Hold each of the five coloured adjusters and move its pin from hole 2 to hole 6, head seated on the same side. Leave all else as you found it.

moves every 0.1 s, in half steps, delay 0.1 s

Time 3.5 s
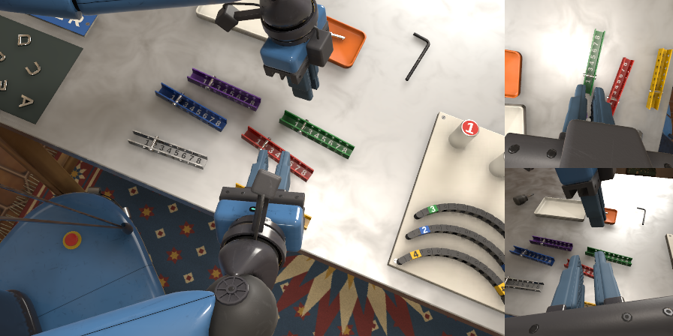C570 R513656309520547586598484486017e430621236 L527670341526596486453499412010e436605340

R493506489516530516500 L526524488500508497500
R495506491513526513500 L517520496
R495504493508518509500 L510514501
R498504496503510505500 L506510502
hold
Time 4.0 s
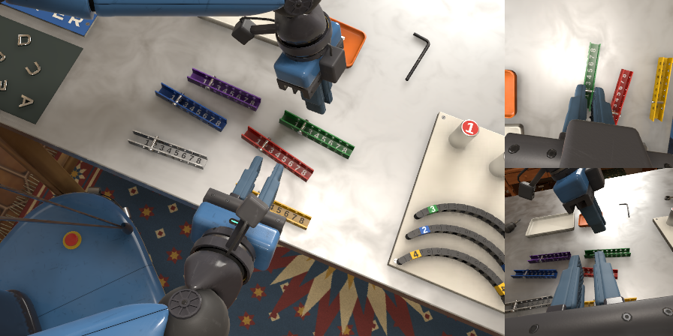C570 R511656306534541585593498463017e420619232 L531674338527595484449500414010e442601340

hold
hold
hold
L507508501
R503506503 L509510502
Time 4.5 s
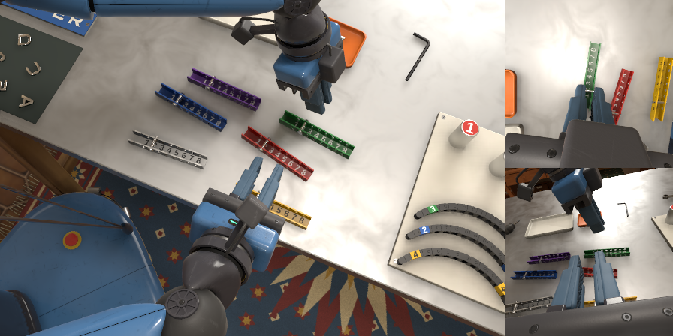C570 R511656306535541584593499462017e419619232 L531674338527595484449500414010e441601340

R505508504 L510510503
hold
hold
hold
R502504501 L507508501
R502514501e478506492 L506516499e475530492
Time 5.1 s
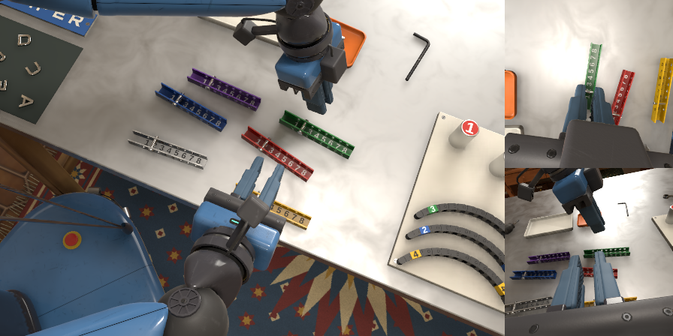C570 R511657306535541584593499462017e420619232 L532675338527595484449500414010e442600340

R502530501e478522492 L507532501e474546494
R502544501e478534492 L506548502e475558492
R503552503e480536493 L507556504e477560494
R503554503e480536493 L507556501e477558494
R502546501e480536493 L507548501e477560494
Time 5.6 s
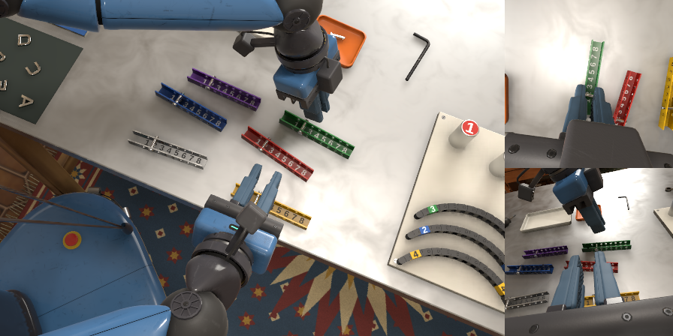C570 R511665306535541584593499462017e420626232 L532683338527595484449500414010e443607340

R502538501e477536494 L507542501e474562494
R503528500e475532492 L506530502e471560494
hold
R502504501
hold
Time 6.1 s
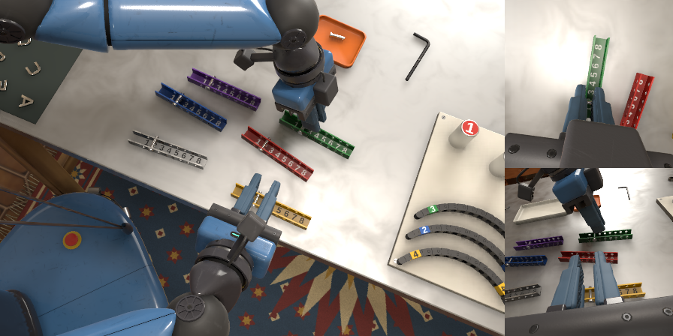C570 R511673306535541584593499462017e419636232 L532691338527595484449500414010e442617340

hold
hold
L510510501
L513512500
L517514498500498500500
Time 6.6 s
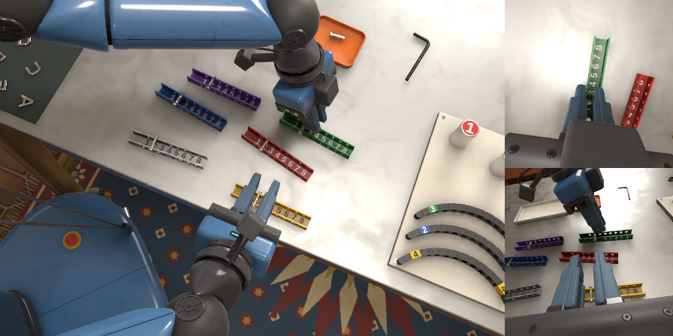C570 R511673306535541584593499462017e419635232 L532691338527595484449500414010e443617340

L520516498500496500500
L518518500
L516518500500498500500
L513522500
L510526501
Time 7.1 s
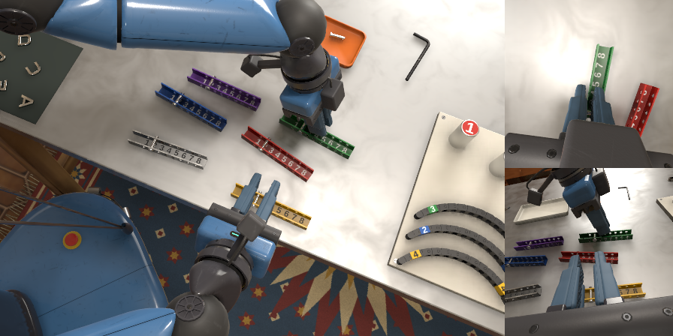C570 R511673306535541584593499462017e419635232 L535694338527595485451500413010e447613340

L507522501
L507520501
hold
hold
L510510501500500500490
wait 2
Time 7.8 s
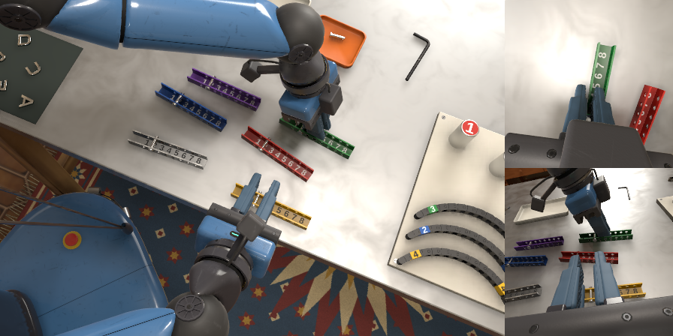C570 R511673306535541584593499462017e419635232 L535697337527595485451500413010e449611340

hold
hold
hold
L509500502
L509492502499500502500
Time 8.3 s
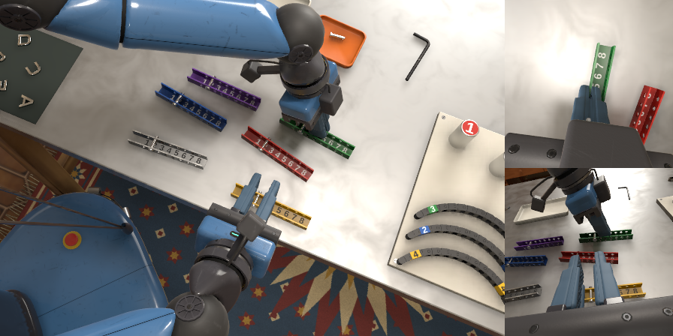C570 R511673306535541584593499462017e419635232 L535697337527595485451500413002e449611340

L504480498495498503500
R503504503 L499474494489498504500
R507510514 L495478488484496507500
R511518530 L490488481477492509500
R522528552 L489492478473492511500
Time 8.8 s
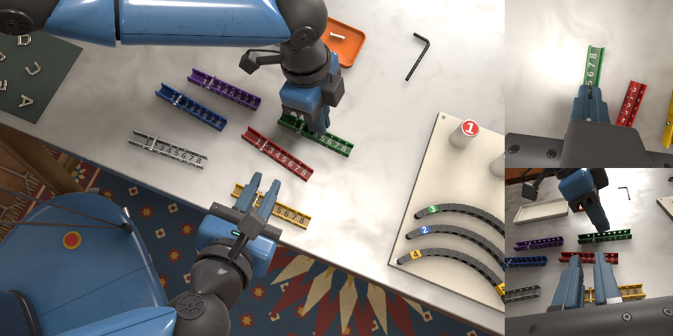C570 R512673307535541584593499462017e420636232 L533690336524595479453493412000e446614341

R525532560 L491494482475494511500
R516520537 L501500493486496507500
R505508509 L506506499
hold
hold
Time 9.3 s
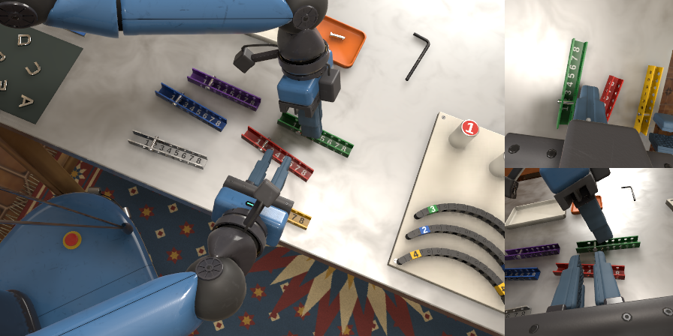C570 R516678317535541584593499462017e428637234 L530688332519592465459475412000e445614342

R502502501 L506508508507500498510
R503504503 L509512518512502495500
L508518528520504491500
L510520535527504489500
L508516530523502491500
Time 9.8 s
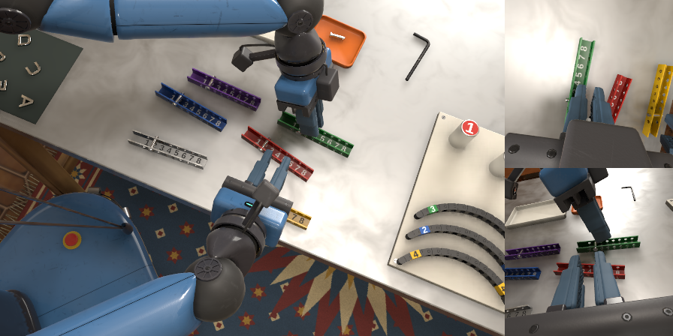C570 R516678317535541584593499462017e428637234 L530689335523594473456485411010e443616341

L507510519518502494500
L507508511
hold
hold
L504508501500500500500
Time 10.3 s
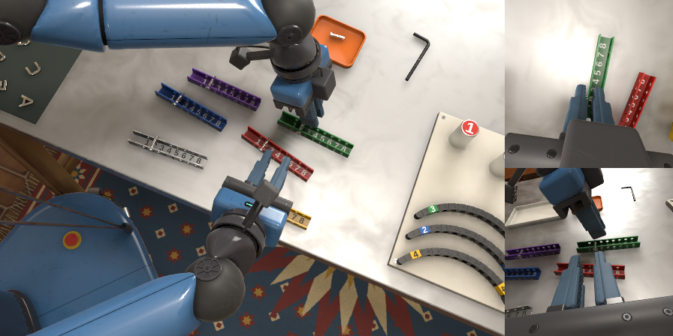C570 R515678317535541584593499462017e428637234 L531690340527595486455500411010e440618340

hold
hold
L511510499
L517516496
L521522494
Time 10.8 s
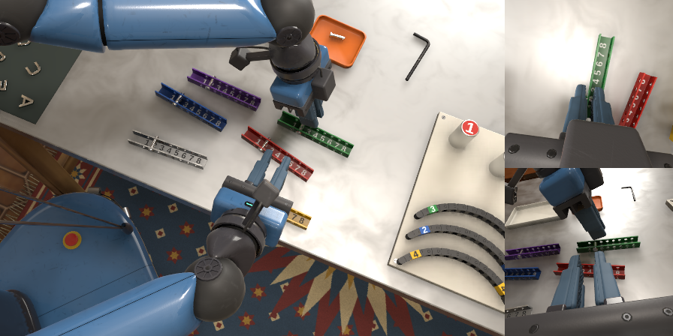C570 R515678317535541584593499462017e428637234 L531690340527595486455500411010e441618340

L522530492
L521530494
L513526497
L510520501501500498500
L509516502
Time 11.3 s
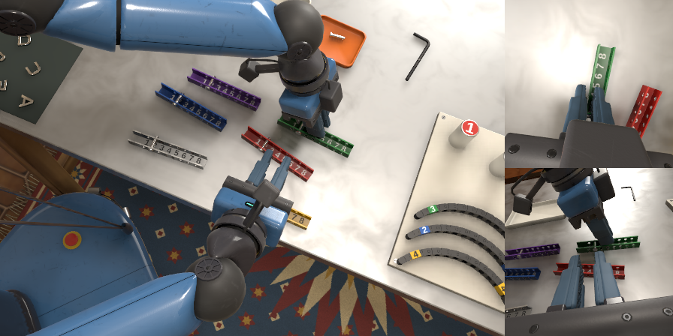C570 R516678317535541584593499462017e428637234 L534696338527595486455500411010e447613340

L510512501
hold
hold
L509508502500500500490
hold
hold
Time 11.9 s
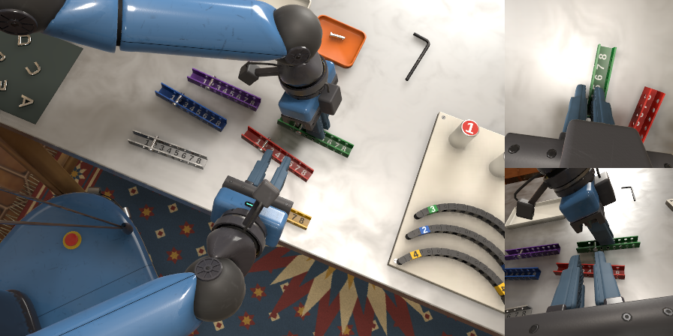C570 R516678317535541584593499462017e428637234 L534697338528595486455501411010e447613340

hold
hold
hold
L507496501
L506482499499500502500
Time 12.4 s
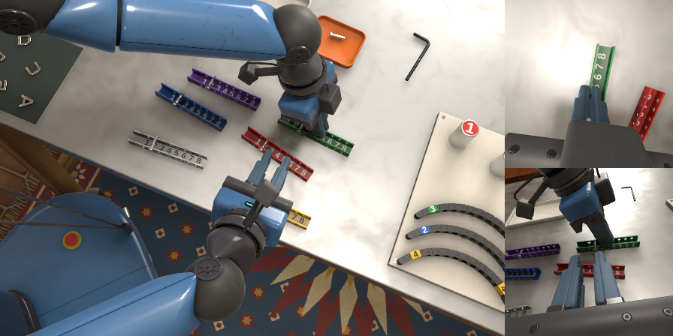C570 R516678317535541584593499462017e428637234 L534697338528595486455501411002e447613340

R503504505 L501474496492498504500
R504504511 L495472493484496507500
R503506521502498501500 L491478490475494511500
R507510529500496503500 L487486484467492514500
R513516534 L487488481464490515500
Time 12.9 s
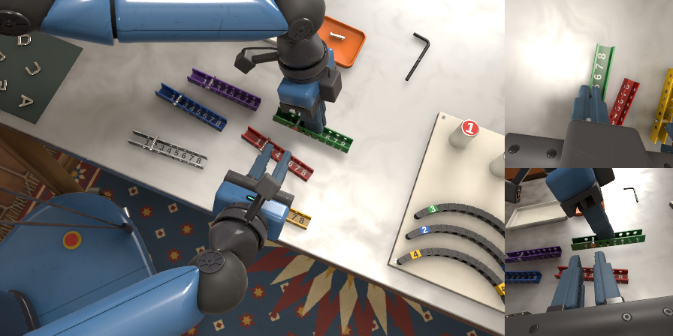C570 R516678320534540585593499463017e430637235 L531688335523594474459485410002e444615341

R515518536 L488488483466492513500
R511516527 L492492488473494511500
R507512519 L496496492482496509500
R505510509 L501500496491498505500
hold
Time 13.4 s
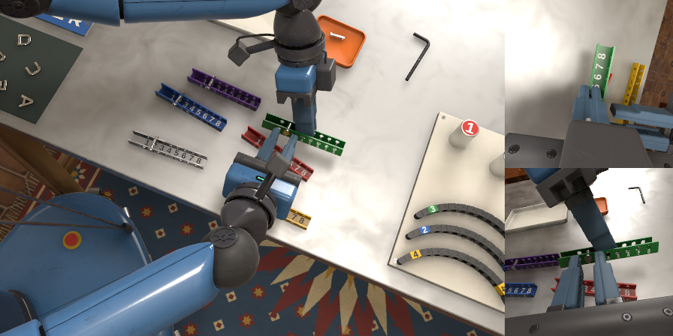C570 R519681328533541585593500464017e436637238 L527685331516587453467460414002e446613345

hold
hold
R504504508
R506504515500498500500
R506506515
R504508511
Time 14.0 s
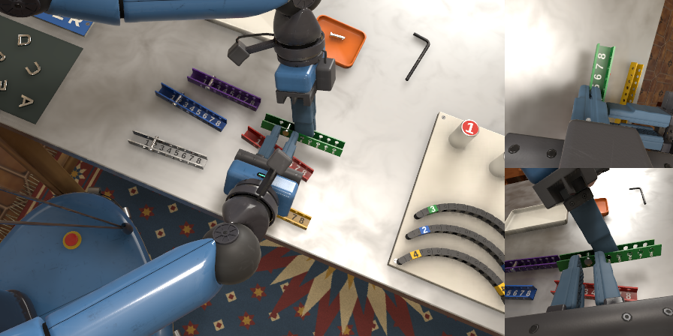C570 R519681329532541585594500465017e438637239 L527684331515587453467459415002e446613345

R503508505
hold
hold
R503506503500500500483
hold
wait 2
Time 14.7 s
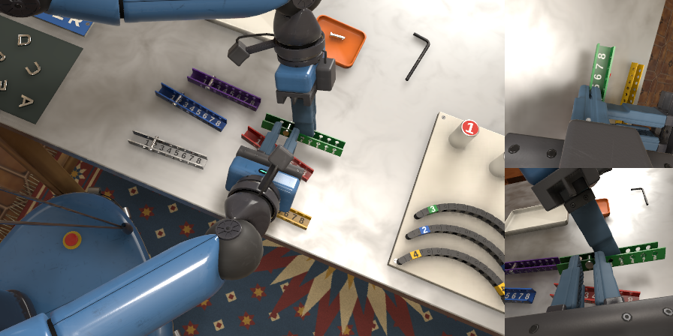C570 R519681330532541585594500465017e438637240 L527685331516587453467460415002e446613345

hold
hold
R502504501
R501502496
R499498489
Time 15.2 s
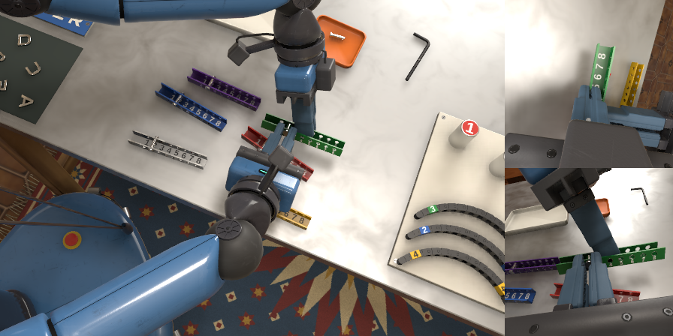C570 R519681330532541585594500465009e438637240 L527685331515587453467459415002e446613345

R495494481
R492492475
R492494478
R496496483
R503498487
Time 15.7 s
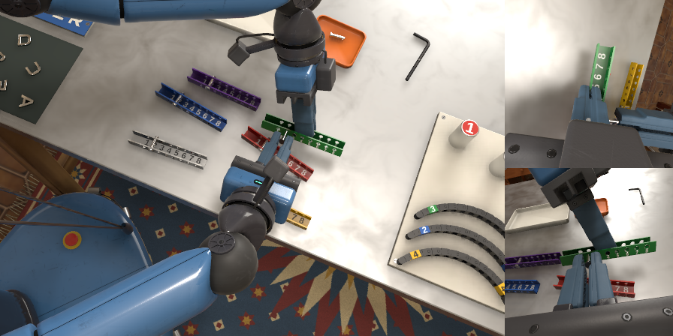C570 R517679325532541585594500465009e434637237 L527684331515587453467459415002e446613345

R515500489
R530504486
R541504485
R547504487
R545506490
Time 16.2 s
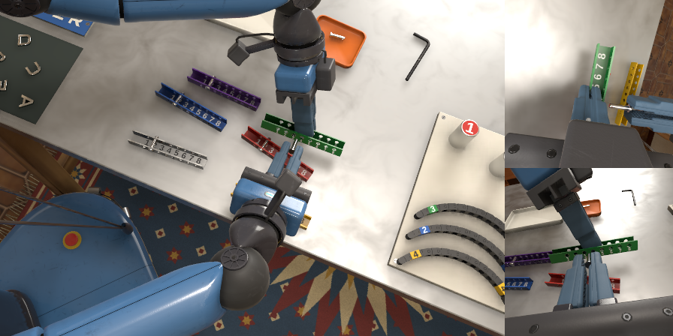C570 R522678321532541586594500465009e436637238 L527684331515587453467459415002e446613345

R532506496
R519508503
R509508505
R505506504
hold
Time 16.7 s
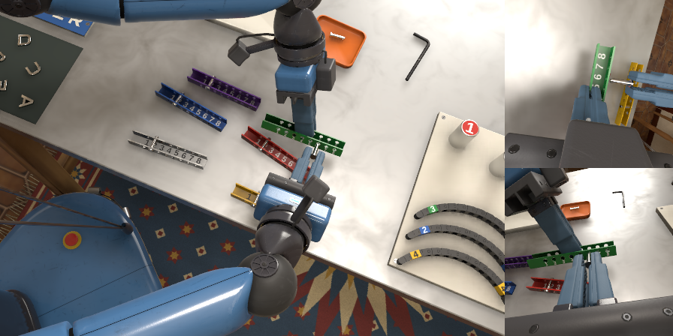C570 R529679320532541585594500465008e442637240 L527684331515587453467459415002e446613345

hold
R502504504
R503506505
R505506507
R505508507
R505508507
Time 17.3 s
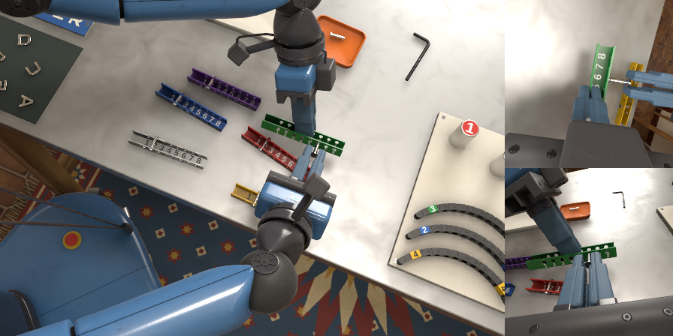C570 R529679320532541585594500465009e442636241 L527684331515587453467459415002e446613345

hold
R502504501
hold
hold
R505508507
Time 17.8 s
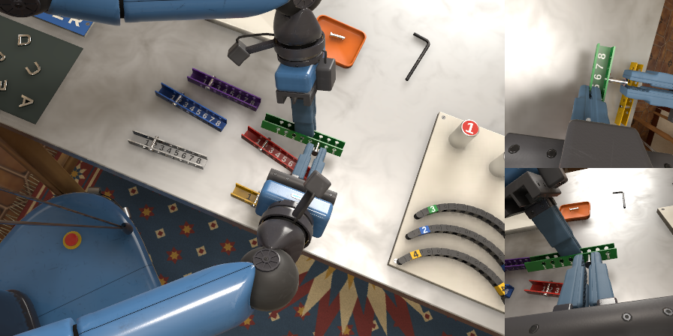C570 R530679321532541585594500465009e443636241 L527684331515587453467459415002e446613345

R507510514
R508512515
R507510514
R505510512
R505508509
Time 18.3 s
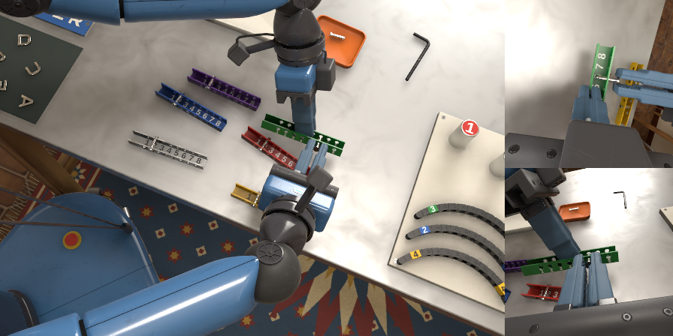C570 R531680324532541585594500465008e445636242 L527685331515587453468459415002e446613345

R505508509
R505508509
R505508509
hold
hold
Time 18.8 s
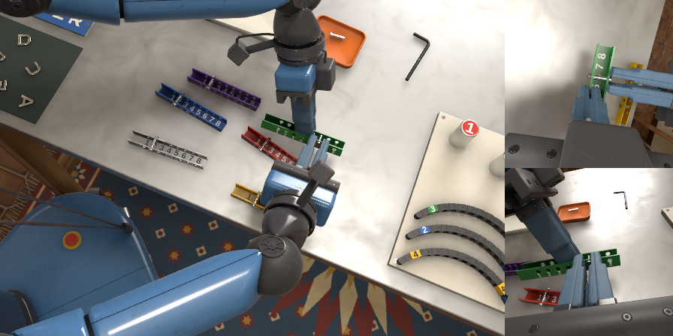C570 R531681326532541585594500465008e446636243 L527684331515587453468459415002e446613345

hold
R503506503500500500510
R503506503500500500509
hold
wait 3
R501502498
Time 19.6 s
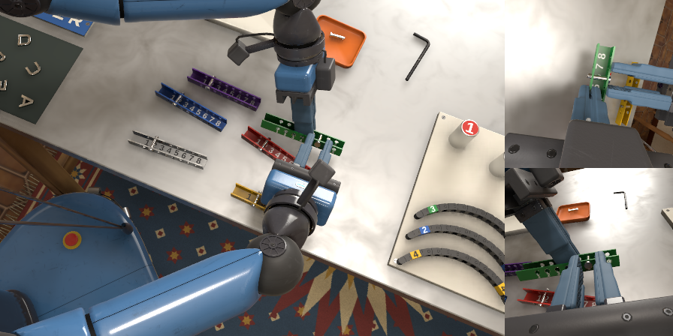C570 R532681326532541585594500465017e447636243 L527685331515587453468459415002e446613345

R496498489
R492492475 L510508503501500498500
R488486461 L512512507508502496500
R486484454 L515516510515504494500
R486484454 L520518514523506491500
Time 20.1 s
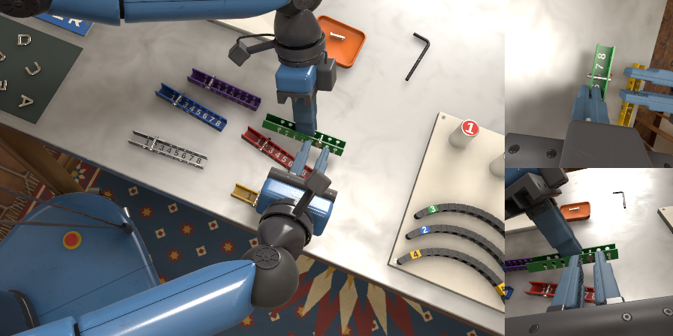C570 R529679320532541585594500465017e442636241 L528685332516588455466462414002e446613345

R488486461 L522522518527508489500
R491490474 L523522519527508489500
R496496486 L526522519527506489500
L524524518526506488500
L520528514522506489500
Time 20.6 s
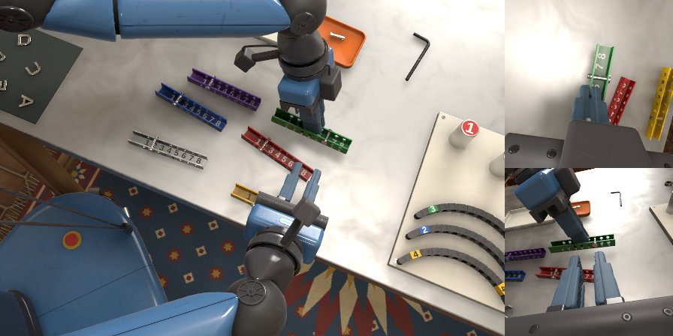C570 R526674311532541585594500465017e435637237 L532689336523594476458487410002e445614341

L515534510515504494500
L513534506507502498500
L512528502
L509522502
L509518502500500500500
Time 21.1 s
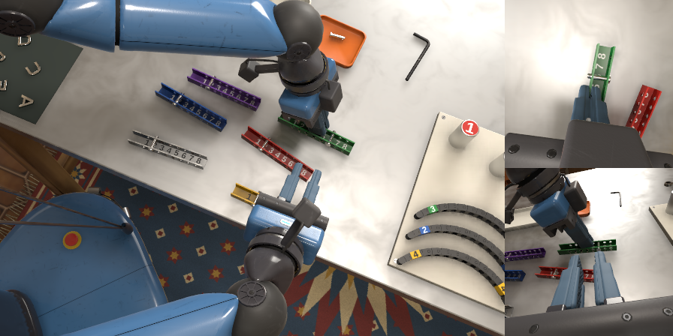C570 R526674311532541585594500465017e435637237 L534695338528595486455500411002e447613340

L509512502500500500510
L507510501500500500508
hold
hold
hold
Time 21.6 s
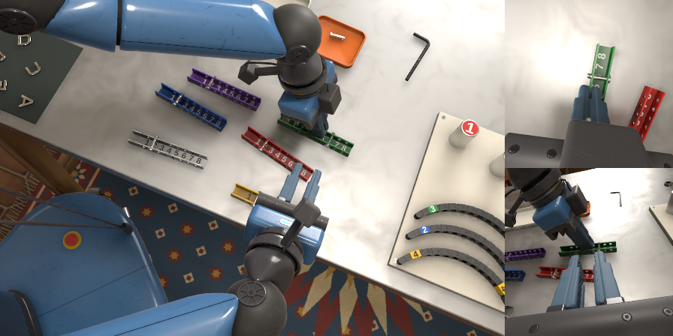C570 R526674311532541585594500465017e435637237 L534697338528595486455500411009e447613340

hold
hold
hold
R491504490 L509498502
R475502477500502500500 L507486501
R455500460 L501478496502500501500
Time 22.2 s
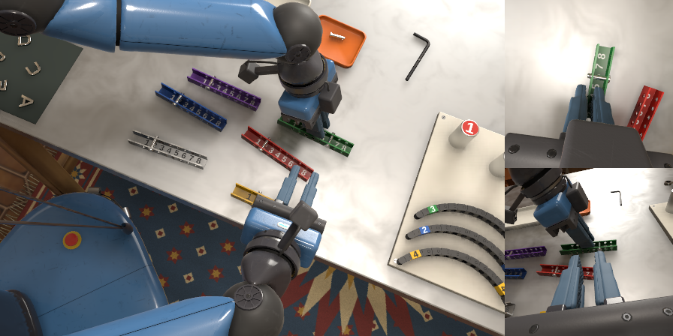C570 R524675309532541585594500465017e434637237 L534695338528595486455500411010e447613340

R438498449500502500500 L492480485502500504500
R431498442501504498500 L478490464504500511500
R432498441501504498500 L463502441507500516500
R434498442500504500500 L453508425509498520500
R449500455 L453510425509498520500
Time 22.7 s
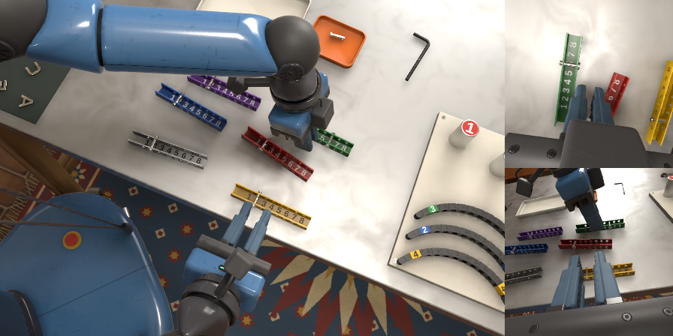C570 R506673294536541584592499461017e413634233 L527691328519598490455500411010e441618335

R475502480 L473508454505500512500
hold
L504506501
hold
hold
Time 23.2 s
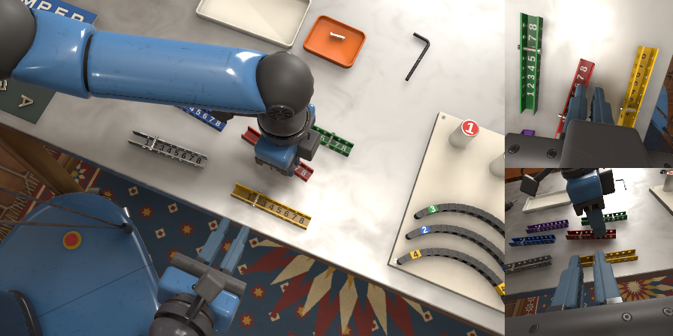C570 R501673290536541584592499461017e405632234 L521691320512599494455500410010e438620330

hold
hold
L506506499
R502502501 L507506498
R502502501
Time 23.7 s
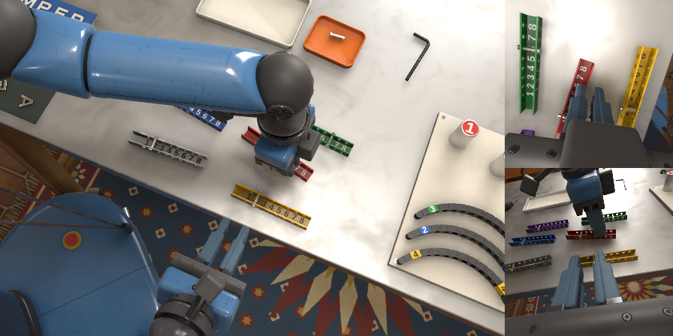C570 R501673290536541584592499461017e405632234 L521691319512599494455500411010e438620330

hold
hold
R506504499 L503504497500500503500
R511502496500498500500 L498504493502500504500
R518502494500496500500 L495506488502500504500
R524502494500494500500 L493508484502500504500
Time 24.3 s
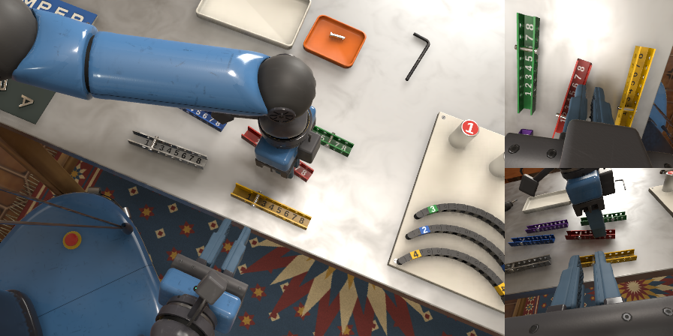C570 R502672289536540584592499461017e406632235 L520691318511599495455500411010e439620329

R528502492500492500500 L491506482503500505500
R528502492500492500500 L490506481503500505500
R526502491500494500500 L491506480502500507500
R526502491498494499500 L490506481502500507500
R526502491498492499500 L491504482503500505500
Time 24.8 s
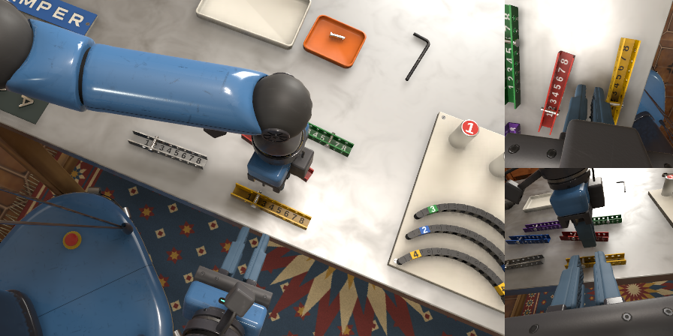C570 R508672287530540586595499467017e414635237 L516692313506600497455500410010e438620327

R525502492499492502500 L491506482503498505500
R526502491499494502500 L491506480501500506500
R525502492500494500500 L491506482501500506500
R521502494500494500500 L493506486502500504500
R514502496 L498506490502500504500
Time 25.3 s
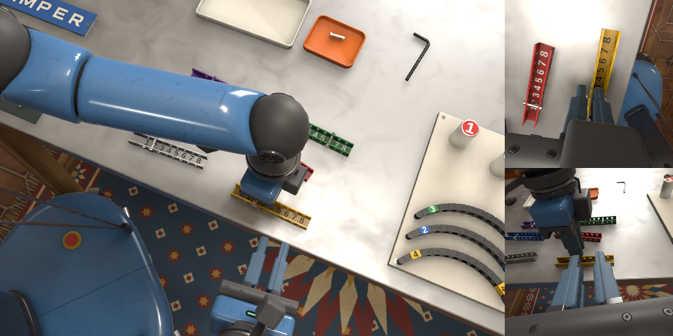C570 R514671284525541588596498474017e424636238 L513692308501600499456500410010e437620324

R507502498 L501504496
hold
hold
hold
L506506499
hold
